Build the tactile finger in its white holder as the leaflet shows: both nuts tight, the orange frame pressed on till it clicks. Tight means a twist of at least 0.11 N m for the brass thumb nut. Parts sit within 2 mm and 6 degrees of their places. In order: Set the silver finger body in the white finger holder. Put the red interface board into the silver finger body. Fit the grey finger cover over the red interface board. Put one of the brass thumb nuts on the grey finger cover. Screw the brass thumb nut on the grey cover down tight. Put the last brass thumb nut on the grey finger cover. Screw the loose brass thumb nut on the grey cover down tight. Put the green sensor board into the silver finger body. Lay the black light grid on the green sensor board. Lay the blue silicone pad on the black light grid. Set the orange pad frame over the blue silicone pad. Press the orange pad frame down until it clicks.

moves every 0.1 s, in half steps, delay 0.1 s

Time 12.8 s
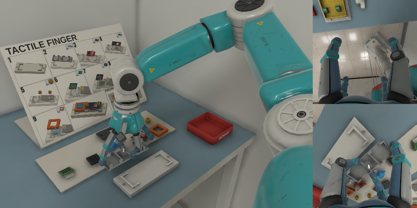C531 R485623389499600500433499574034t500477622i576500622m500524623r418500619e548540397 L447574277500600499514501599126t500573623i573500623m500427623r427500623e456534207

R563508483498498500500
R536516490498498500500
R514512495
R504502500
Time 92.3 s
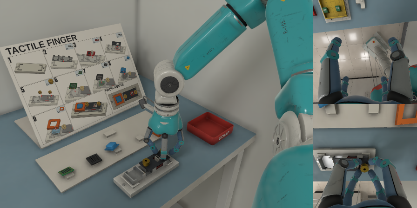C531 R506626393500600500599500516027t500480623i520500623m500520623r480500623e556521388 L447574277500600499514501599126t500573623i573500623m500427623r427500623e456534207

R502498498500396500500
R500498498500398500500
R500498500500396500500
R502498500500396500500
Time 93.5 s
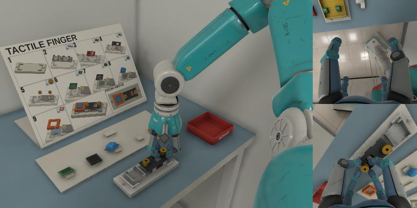C531 R506626393500600500421500561027t500480623i520500623m500520623r480500623e559523390 L447574277500600499514501599126t500573623i573500623m500427623r427500623e456534207

R502498500500478500500
hold
hold
hold
hold
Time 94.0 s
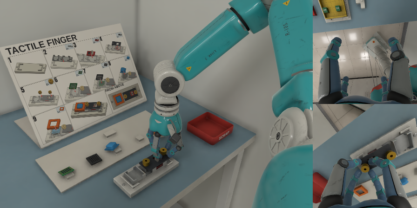C531 R506626393500600500415500553027t500480623i520500623m500520623r480500623e559523390 L447574277500600499514501599126t500573623i573500623m500427623r427500623e456534207

R500494500
R500492500500500502500t500504500i496500500m500495500r504500500
R500492500t500505500i495500500m500494500r505500500
Rt500505500i495500500r505500500
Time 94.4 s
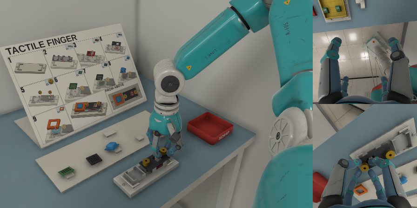C531 R506625393500600500416500553024t500482623i519500623m500519624r481500623e559523390 L447574277500600499514501599126t500573623i573500623m500427623r427500623e456534207

Rt500505500i494500500m500494500r505500500
Rt500505500i494500500m500494500r505500500
Rt500500499i494500500m500494500r506500500
Rt500502498i497500498m500496498r503500498
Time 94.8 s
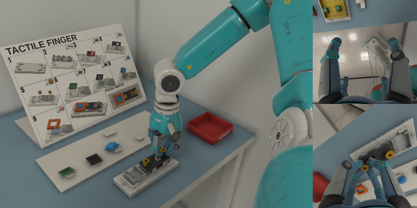C531 R506625393500600500415500553015t500485624i514500625m500514625r486500624e559522389 L447574277500600499514500599126t500573623i573500623m500427623r427500623e456534207

Rt500506497i492500496m500491495r508500496
Rt500510495i487500492m500487492r512500492
Rt500511495i486500492m500486492r514500492
R502498500500508500500r513500493
R500498500500544500500
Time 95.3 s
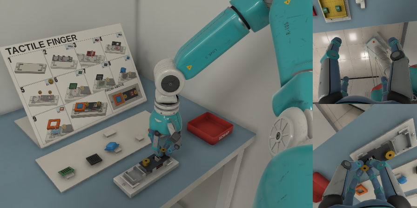C531 R506625393500600500416500554013t500487623i513500623m500513623r487500623e559523390 L447574277500600499514501599126t500573623i573500623m500427623r427500623e456534207

R500496500500582500500t500509496
R500496500498600500500
R502498500498604500500
R502498500500604500500
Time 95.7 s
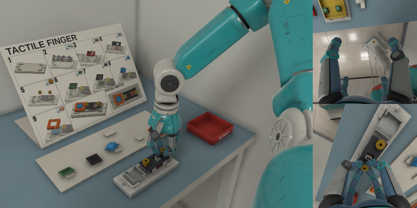C531 R506625393500600499461500592013t500487623i513500623m500513623r487500623e559522389 L447574277500600499514501599126t500573623i573500623m500427623r427500623e456534207

R502496500500604500500
R502496500500606500500
R500496500500606500500
R500498500500604500500
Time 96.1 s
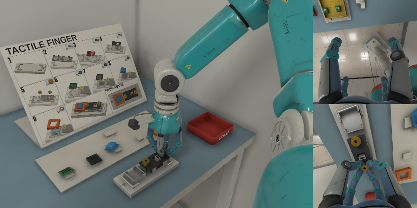C531 R506625393500600500538500593013t500486623i513500623m500513623r487500623e558521389 L447574277500600499514501599126t500573623i573500623m500427623r427500623e456534207

R502498500500604500500
R502496500500604500500
R502496500500604500500
R502498500500604502500
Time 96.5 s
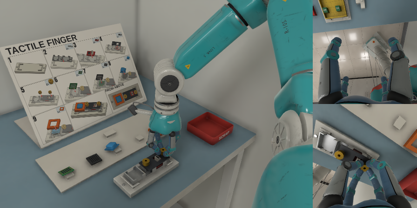C531 R506625393500600500595500530013t500486623i513500623m500513623r487500623e556520388 L447574277500600499514501599126t500573623i573500623m500427623r427500623e456534207

R500498500500604502500
R500496500498604500500
R500496500498604500500
R502496500500606500500
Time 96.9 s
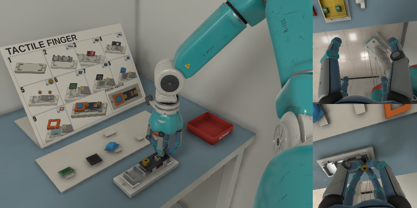C531 R506625393500600500589500455013t500487623i513500623m500513623r487500623e554518387 L447574277500600499514501599126t500573623i573500623m500427623r427500623e456534207

R502496498500604500500
R502498500498606500500e479484489
R500498500498604500500
R500496500500604500500
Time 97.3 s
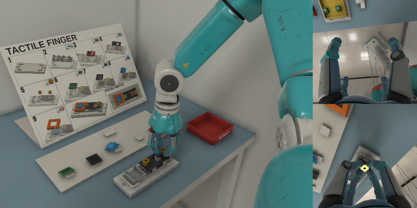C531 R506625393500600500532500405013t500487623i513500623m500513623r487500623e550515385 L447574277500600499514501599126t500573623i573500623m500427623r427500623e457534207

R502496500500604500500
R502496500498604500500
R500496500498606500500
R500496500500604500500e477488487
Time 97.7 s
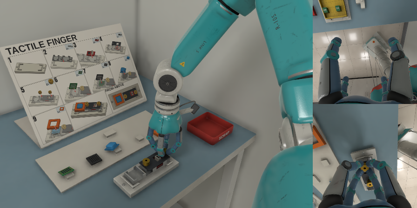C531 R506625393500600500455499411013t500487623i513500623m500513623r487500623e544511381 L447574277500600499514501599126t500573623i573500623m500427623r427500623e456534207

R502498500500604500500t500510495i487499493r513499493e492496496
R502498500498604500500i487499493r512499493
R502498500498596500500i487499493r512499493
R500496500500560500500i487499493m500486492r512499493
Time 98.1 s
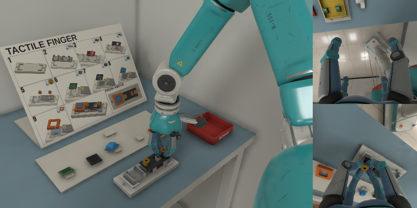C531 R506625393500600500409499458013t500487623i513500623m500513623r487500623e542510380 L448574277500600499514501599126t500573623i573500623m500427623r427500623e456534207

R500496498500522500500i487499493r512499494
Ri487499493r512499494
Ri487499493r512499494
Rt500507497i490499495m500489495r509499496
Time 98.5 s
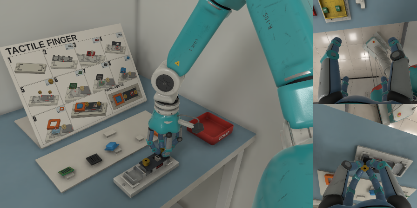C531 R506625393500600500403500475013t500487623i513500623m500513623r487500623e539509378 L447574277500600499514501599126t500573623i573500623m500427623r427500623e456534207

Rt500502499i497500499m500496499r503500499
Rt500499500i501500500m500501500r499500500
Rt500498500i502500500m500502500r498500500
Rt500497499i503500499m500503499r497500499
Rt500496499i504500499m500504499r496500499
Rt500495500i505500500m500506500r495500500
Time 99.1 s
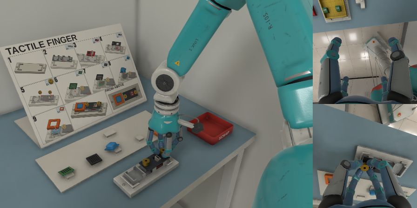C531 R506625393500600500403500475018t500484623i516500623m500515623r484500623e539509378 L447574277500600499514501599126t500573623i573500623m500427623r427500623e456534207

Rt500497500m500505500
R502498500500492500500m500503500
R502498500500456500500
R502496500500418500500e535516520
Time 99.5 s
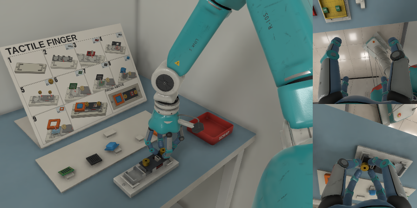C531 R506625393500600500404500473027t500480623i520500623m500520623r480500623e539509378 L447574277500600499514501599126t500573623i573500623m500427623r427500623e456534207

R502496500502398500500
R502498500502396502500
R500498500502396500500
R500498500500394500500
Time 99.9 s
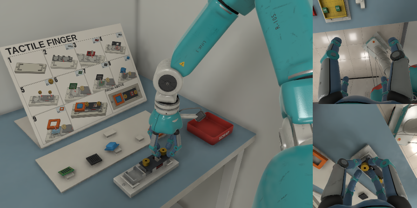C531 R506625393499600500443500418027t500480623i520500623m500520623r480500623e547512382 L447574277500600499514501599126t500573623i573500623m500427623r427500623e456534207

R502498500500396500500
R502498500502396500500
R502498500502396500500
R502498500500394500500
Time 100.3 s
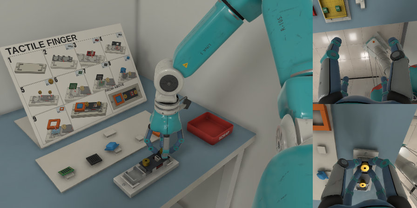C531 R506625393500600500518500402027t500480623i520500623m500520623r480500623e552516386 L447574277500600499514501599126t500573623i573500623m500427623r427500623e456534207

R502498500500396500500
R502498500500394500500
R502496498502394500500
R500498500502396502500
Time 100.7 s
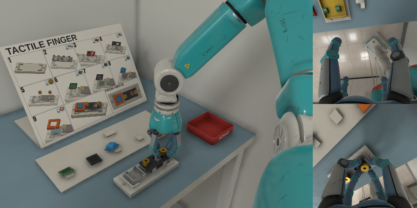C531 R506625393500600500588500452027t500480623i520500623m500520623r480500623e556519388 L447574277500600499514501599126t500573623i573500623m500427623r427500623e456534207

R500498500500394500500
R502498500500394500500
R502496500500396500500
R502498500500394500500
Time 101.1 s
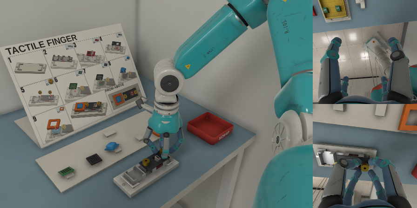C531 R506625393500600500596500528027t500480623i520500623m500520623r480500623e557521389 L447574277500600499514501599126t500573623i573500623m500427623r427500623e456534207

R500498500500394500500
R500498500500396500500
R500496500502394502500
R502498500502394502500
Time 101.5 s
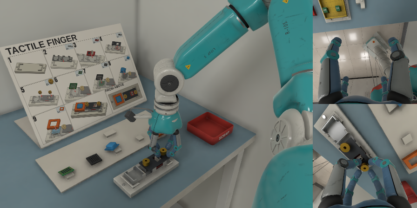C531 R506625393500600500549500587027t500480623i520500623m500520623r480500623e558522389 L447574277500600499514501599126t500573623i573500623m500427623r427500623e456534207

R502498500500394500500
R502498500500396500500
R502498500500396500500
R502496498502394500500
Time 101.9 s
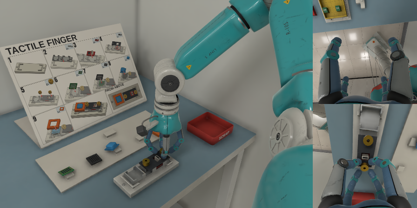C531 R506625393499600500472500596027t500480623i520500623m500520623r480500623e559523389 L447574277500600499514501599126t500573623i573500623m500427623r427500623e456534207

R500496500502394500500
R500498500500402500500
R500498500500438500500
hold
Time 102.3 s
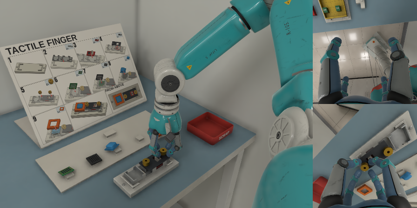C531 R506625393500600500418500558027t500480623i520500623m500520623r480500623e559523390 L447574277500600499514501599126t500573623i573500623m500427623r427500623e456534207

R502498500
R502498500500500500500
hold
hold
R502498500
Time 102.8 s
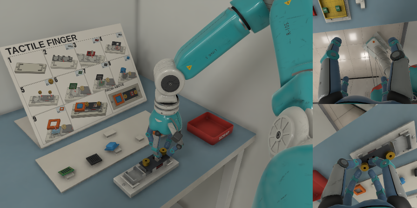C531 R506625393500600500413500549027t500480623i520500623m500520623r480500623e559523390 L447574277500600499514501599126t500573623i573500623m500427623r427500623e456534207

Rt500503500i496500500m500496500r504500500
R502500500t500504500i495500500m500495500
Rt500504500i495500500r505500500
R502498500t500504500i494500500m500495500r505500500
Rt500504500i494500500m500495500r505500500
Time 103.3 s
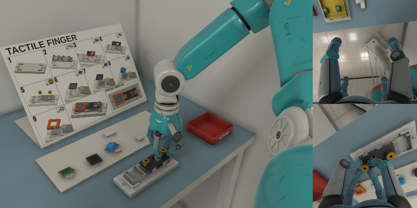C531 R506625393500600500413500550019t500484623i516500623m500516623r484500623e559523390 L447574277500600499514501599126t500573623i573500623m500427623r427500623e456534207

Rt500504500i494500500m500495500r505500500
Rt500499500i499500499m500499500r503500500
Rt500503498i493500496m500494497r505500497
Rt500506496i488500493m500489494r510500494
hold
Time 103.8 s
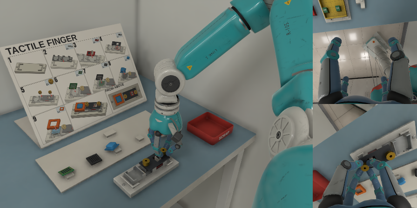C531 R506625393500600500413500550015t500486623i514500624m500514624r486500623e559523390 L447574277500600499514501599126t500573623i573500623m500427623r427500623e456534207

R502498500500506500500m500491495
R500496500500544500500t500505498i489500495
R500496500500584500500
R500496500500602500500
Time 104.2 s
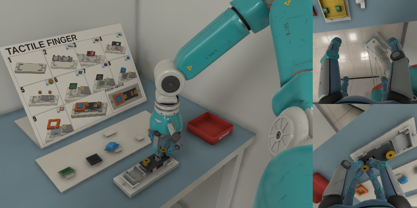C531 R506625393500600500420500561013t500486622i513500623m500513623r487500623e559523390 L447574277500600499514501599126t500573623i573500623m500427623r427500623e456534207

R502498500500604500500
R502498500500606500500
R502496500500606500500
R502496500500606500500
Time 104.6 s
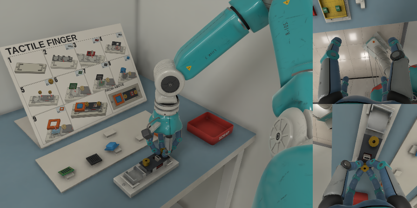C531 R506625393500600500485500599014t500486623i513500623m500513623r487500623e559523390 L447574277500600499514501599126t500573623i573500623m500427623r427500623e457534207

R500498498500604500500
R500498498500606500500
R502498500500606500500
R502496500500606502500
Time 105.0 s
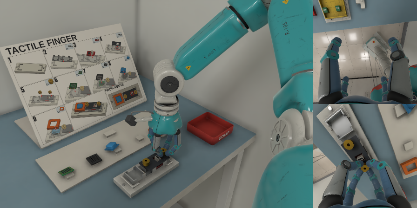C531 R506625393500600500567500574014t500486623i513500623m500513623r487500623e558522389 L447574277500600499514501599126t500573623i573500623m500427623r427500623e457534207

R502496500500606502500
R502498500500604500500
R502498500498604500500
R502498500498606500500
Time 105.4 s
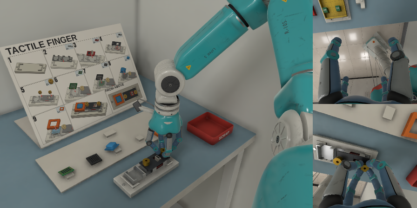C531 R506625393500600500600500505014t500486623i513500623m500513623r487500623e557520388 L447574277500600499514501599126t500573623i573500623m500427623r427500623e456534207

R500498500500606500500
R500496500500606500500
R502496500500606500500
R502498500500606500500
